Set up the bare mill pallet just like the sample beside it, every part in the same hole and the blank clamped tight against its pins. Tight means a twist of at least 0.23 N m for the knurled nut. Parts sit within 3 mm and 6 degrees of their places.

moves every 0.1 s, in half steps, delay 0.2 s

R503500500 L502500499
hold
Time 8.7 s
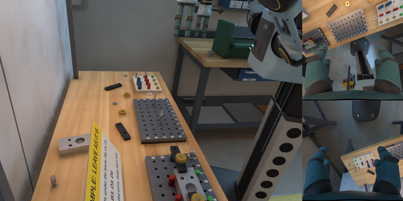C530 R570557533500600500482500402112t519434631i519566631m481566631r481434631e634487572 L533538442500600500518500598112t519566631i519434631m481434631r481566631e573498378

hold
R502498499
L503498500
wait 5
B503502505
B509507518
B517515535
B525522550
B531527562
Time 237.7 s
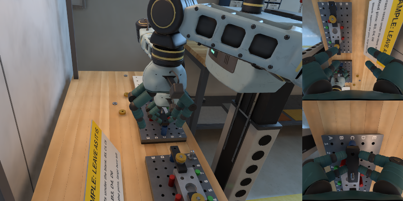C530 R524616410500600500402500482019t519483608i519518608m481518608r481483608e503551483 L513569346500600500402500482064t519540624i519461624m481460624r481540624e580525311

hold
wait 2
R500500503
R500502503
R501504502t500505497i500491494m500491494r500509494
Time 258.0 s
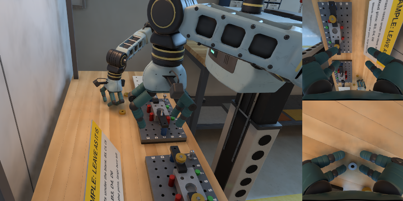C530 R467632458489599492443500582028t519478609i519522609m481522609r481478609e512558525 L513568346500600500402500482064t519540624i519461624m481460624r481540624e580525311

Rt500505500i500495500m500495500r500505500
hold
Rt500505500i500495500m500495500r500505500
Rt500505500i500495500m500495500r500505500
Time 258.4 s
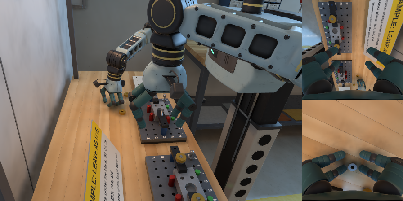C530 R467632458488599492443500582024t519480609i519520609m481520609r481480609e512558525 L513568346500600500402500482064t519540624i519461624m481460624r481540624e580525311

Rt500505500i500495500m500495500r500505500
Rt500505500i500495500m500495500r500505500
Rt500505500i500495500m500501500r500500499
Rt500505500i500495500m500501500r500499500
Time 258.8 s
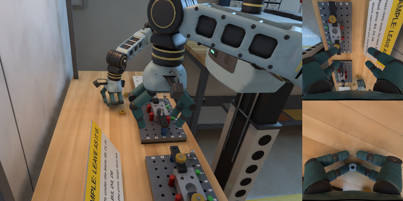C530 R467632458488599492443500582010t519487609i519514609m481515609r481486610e512558525 L513568346500600500402500482064t519540624i519461624m481460624r481540624e580525311

Rt500505500i500495500
Rt500505500i500495500m500501500r500499500
Rt500504500i500495500
Rt500501499i500499499m500498499r500502499
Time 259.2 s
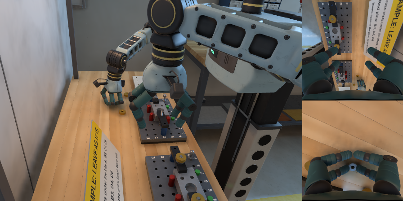C530 R467632458489599492443500582000t519493610i519508609m481515609r481485609e512558525 L513569346500600500402500482064t519540624i519461624m481460624r481540624e580525311

Rt500500498i500499498m500497499r500503499
hold
Rt500502499i500498498m500496499r500504499
R501498502
Ri500498499r500503499
R501498502
R501496502
hold
R503494500
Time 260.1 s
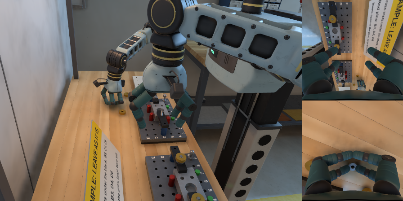C530 R467632458489599492443500582000t519494609i519507609m481514609r481486609e512558525 L513568346500600500402500482064t519540624i519461624m481460624r481540624e580525311

R503492500
R503488500
R501480502
R501470502
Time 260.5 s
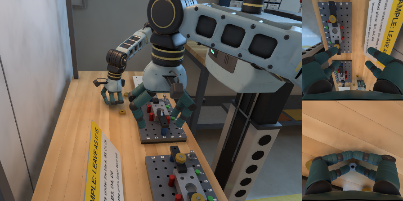C530 R467631458488599492443500582000t519494609i519507609m481514609r481486609e512557526 L513568346500600500402500482064t519540624i519461624m481460624r481540624e580525311

R501464502
R503464500
R503472500
hold
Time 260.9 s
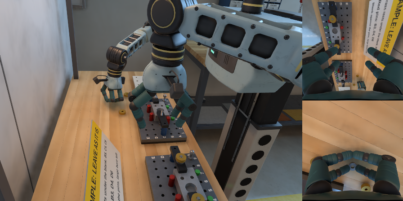C530 R467627458488599492443500582000t519494609i519507609m481514609r481486609e512556527 L513568346500600500402500482064t519540624i519461624m481460624r481540624e580525311

hold
Rt500501499
hold
hold
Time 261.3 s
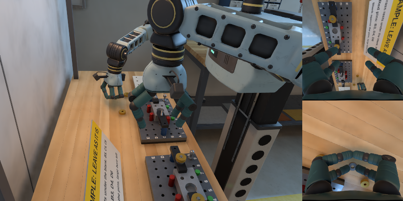C530 R467624458488599492443500582000t519494609i519507609m481514609r481486609e512555527 L513568346500600500402500482064t519540624i519461624m481460624r481540624e580525311

R512488492t500500499
R529472478
R557444453
R585420430i500499499
R609406409
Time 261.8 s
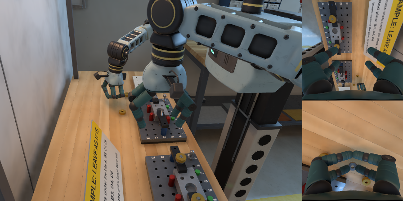C530 R470621455488599492443500582000t519494609i519507609m481514609r481487609e512554526 L513568346500600500402500482064t519540624i519461624m481460624r481540624e580525311

R626408395
R635428390
R638452387t500502500i500498499e463494402
R638474387
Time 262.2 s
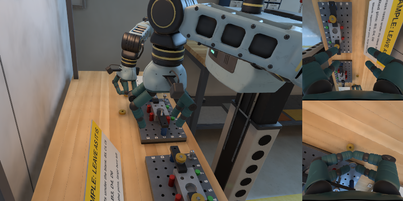C530 R485608442488599492443500582000t519494608i519507608m481514609r481487609e509552522 L513568346500600500402500482064t519540624i519461624m481460624r481540624e580525311

R635488390
R621496401t500501499
R601498418
R569500446t500501499
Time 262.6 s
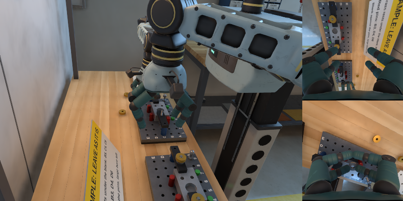C530 R508604422488599493443499582000t519494609i519507609m481514609r481487609e503552502 L513569346500600500402500482064t519540624i519461624m481460624r481540624e580525311

R542502469
R521510487
R509516498
R506514500
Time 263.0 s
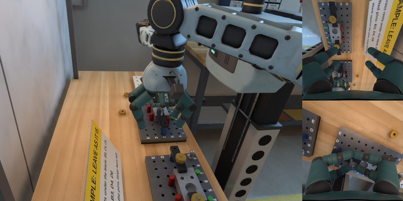C530 R516604415488599493443499582000t519494609i519507609m481514609r481487609e503553493 L513569346500600500402500482064t519540624i519461624m481460624r481540624e580525311

hold
hold
Ri500499499
R500500503
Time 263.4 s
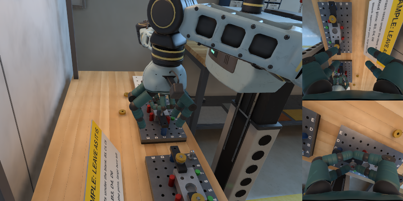C530 R517606415488599492443500582000t519494609i519507609m481514609r481487609e503554493 L513569346500600500402500482064t519540624i519461624m481460624r481540624e580525311

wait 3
Ri500498499
hold
hold
R504502505
R507504505
R508508506
R508508506
hold
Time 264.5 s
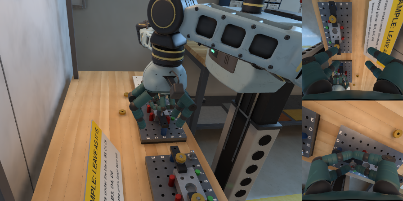C530 R517607415488599492443500582000t519494609i519507609m481514609r481487609e503555493 L513569346500600500402500482064t519540624i519461624m481460624r481540624e580525311

R504506505
R503506503
R503506503
hold
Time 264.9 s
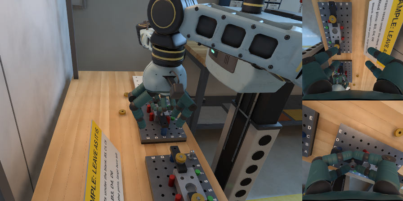C530 R518608415488599492443500582000t519494609i519507609m481514609r481487609e503555493 L513569346500600500402500482064t519540624i519461624m481460624r481540624e580525311

R501502502
hold
hold
R503500503
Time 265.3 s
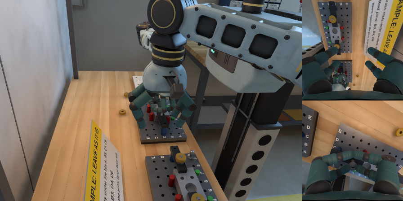C530 R518609415488599492443500582000t519494609i519507609m481514609r481487609e503555493 L513569346500600500402500482064t519540624i519461624m481460624r481540624e580525311

hold
hold
R501504502
R501508502
R501516502
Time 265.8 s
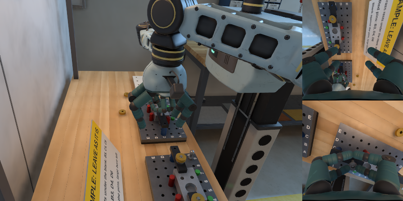C530 R518609415488599492443500582000t519494609i519507609m481514609r481487609e503556493 L513569346500600500402500482064t519540624i519461624m481460624r481540624e580525311

R503522503
R503522503
R503516503t500500499i500499499
R501510502t500497500i500502500m500499499r500501499
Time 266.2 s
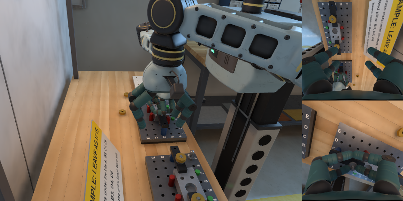C530 R518612415488599492443500582000t519494609i519507609m481514609r481487609e503557493 L513569346500600500402500482064t519540624i519461624m481460624r481540624e580525311

R501506502t500490501i500509501m500503500r500496500
Rt500489500i500512501m500506500r500494500
Rt500489500m500506500r500494500
hold
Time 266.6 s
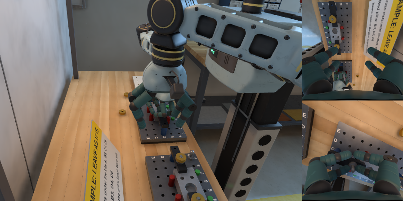C530 R518614415488599492443500582007t519488609i519512609m481515609r481485609e504557493 L513569346500600500402500482064t519540624i519461624m481460624r481540624e580525311

Rt500497500r500498500
hold
hold
R503488503
R500474506
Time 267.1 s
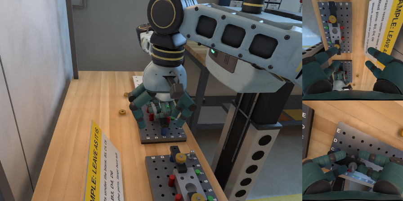C530 R518614415488599492443500582023t519480609i519519610m481520609r481480609e504558493 L513569346500600500402500482064t519540624i519461624m481460624r481540624e580525311

R495450515500496500500
R485434531502488499500
R468436564503474497500
R453450596505462496500
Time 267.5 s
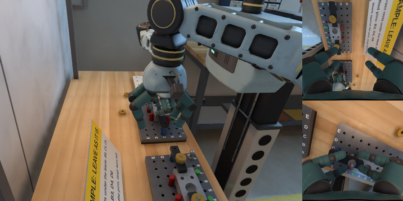C530 R517608417489599492441500581023t519480609i519519610m481520609r481480609e503555495 L513569346500600500402500482064t519540624i519461624m481460624r481540624e580525311

R437470626506450495500
R425484643508442493500
R420500653508436493500
R419514657510434494500
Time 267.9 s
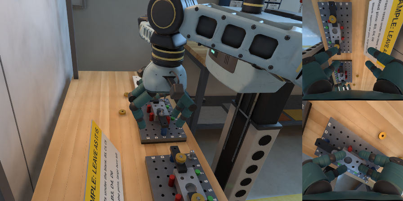C530 R510602430492599492427500568023t519480609i519520610m481520609r481480609e503551508 L513569346500600500402500482064t519540624i519461624m481460624r481540624e580525311

R420536658509434495500
R420558658510434497500
R423580656510436497500
R426594648510440499500
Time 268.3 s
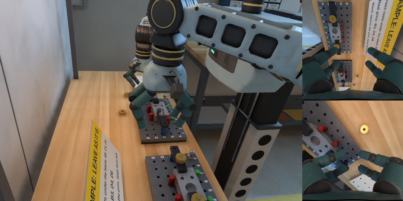C530 R497604454498600494408500539023t519480609i519520610m481520609r481480609e512547530 L513568346500600500402500482064t519540624i519461624m481460624r481540624e580525311

R438598624510450499500
R453594599508460501500
R471576562
R487556535504486502500
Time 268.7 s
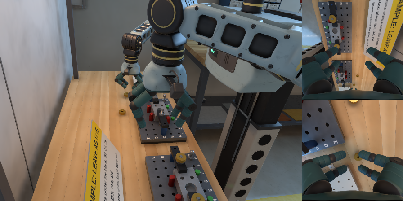C530 R485620477501600499400501506023t519480609i519520610m481520609r481480609e523549542 L513568346500600500402500482064t519540624i519461624m481460624r481540624e580525311

R496532514
hold
hold
hold
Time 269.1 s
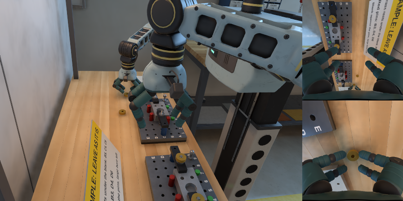C530 R483627482500600500400500500023t519480609i519520610m481520609r481480609e524550543 L513568346500600500402500482064t519540624i519461624m481460624r481540624e580525311

hold
hold
hold
R502498499
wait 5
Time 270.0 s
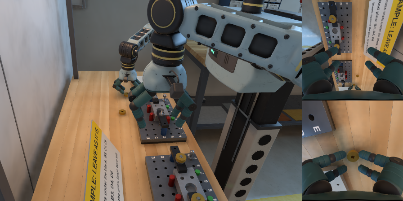C530 R483628481500600500400500500023t519480609i519520610m481520609r481480609e523551543 L513568346500600500402500482064t519540624i519461624m481460624r481540624e580525311

hold
R501504502
R501510502
R501520502
R501526502
R501528502
R501522502
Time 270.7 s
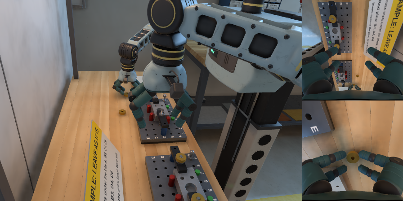C530 R483630482500600501400500500023t519480609i519520610m481520609r481480609e523551542 L513568346500600500402500482064t519540624i519461624m481460624r481540624e580525311

R503514500
hold
R502502499
Rt500505500i500495499m500495500r500505500
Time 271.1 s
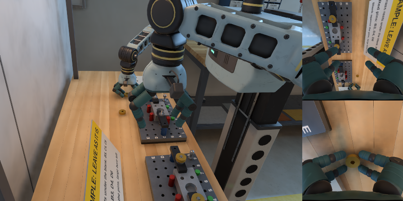C530 R483633482500600501400500500023t519480609i519519610m481520609r481480609e523553542 L513568346500600500402500482064t519540624i519461624m481460624r481540624e580525311

Ri500495500
Rt500505500i500495500m500495500r500505500
Rt500505500i500495500m500495500r500505500
Rt500505500i500495500m500495500r500505500
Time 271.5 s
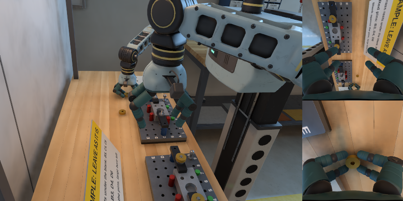C530 R483633481500600500400500500015t519484609i519516609m481516609r481484609e523553542 L513568346500600500402500482064t519540624i519461624m481460624r481540624e580525311

Rt500505500i500495500m500495500r500505500
Ri500495500m500495500r500505500
Rt500499500i500495500m500501500r500505500
Ri500495500r500505500
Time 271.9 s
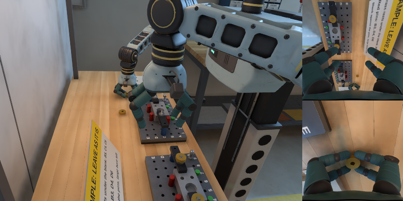C530 R483633481500600500400500500005t519490609i519511609m481511610r481489609e523553542 L513568346500600500402500482064t519540624i519461624m481460624r481540624e580525311

Ri500494499r500506499
Rt500502499i500498498m500497498r500502498
Rt500504498i500496496m500494497r500504496
Rt500505497i500494495m500492496r500506495
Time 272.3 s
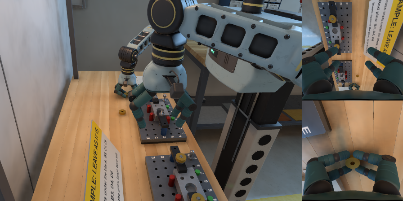C530 R483633481500600500400500500004t519488609i519508610m481513610r481492610e523553542 L513568346500600500402500482064t519540624i519461624m481460624r481540624e580525311

Rt500505497i500494495m500493496r500506495
Ri500494495m500494496r500506495
R501494502i500494496
R501490502m500495497r500506496
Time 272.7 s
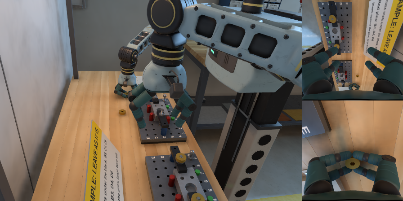C530 R483633481500600500400500500000t519492607i519507608m481508608r481492608e523553542 L513568346500600500402500482064t519540624i519461624m481460624r481540624e580525311

R501478502
R503468500
R503460500
R503462500
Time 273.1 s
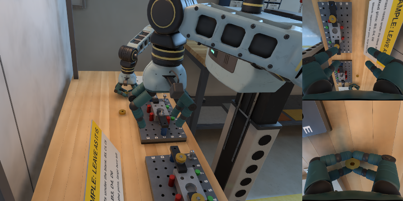C530 R483631482500600500400500500000t519492607i519507608m481507607r481492608e523552542 L513568346500600500402500482064t519540624i519461624m481460624r481540624e580525311

R501472502
hold
hold
hold
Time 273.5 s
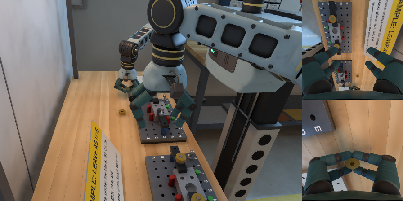C530 R483626482500600500400500500000t519492607i519507608m481508607r481492608e524550543 L513568346500600500402500482064t519540624i519461624m481460624r481540624e580525311

hold
R512488490500488500500
R526474478500474500500
R550448457500444500500
R574426436500416500500e486478493
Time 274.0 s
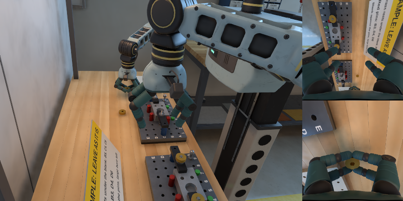C530 R483625481500600500400500499000t519492607i519507608m481508607r481492608e524550543 L513568346500600500402500482064t519540624i519461624m481460624r481540624e580525311

R597412414500388500500e472478477
R614410399500370500500e459480461
R621428396502362499500e447488445
R620448397500362497500e440492427
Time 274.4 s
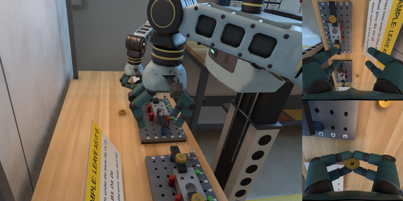C530 R494614471499600500411499455000t519492607i519507608m481508608r481492608e521547541 L513568346500600500402500482064t519540624i519461624m481460624r481540624e580525311

R605470413500380497500
R585486430500402497500
R559496455500434497500
R533502474
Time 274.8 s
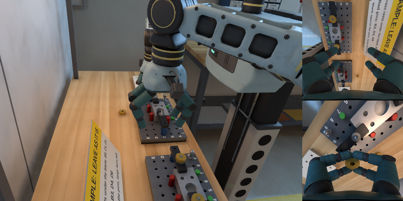C530 R512606455499600500461500408000t519492607i519507608m481508608r481492608e512546530 L513569346500600500402500482064t519540624i519461624m481460624r481540624e580525311

R516510488499484498500
R507516496
hold
hold
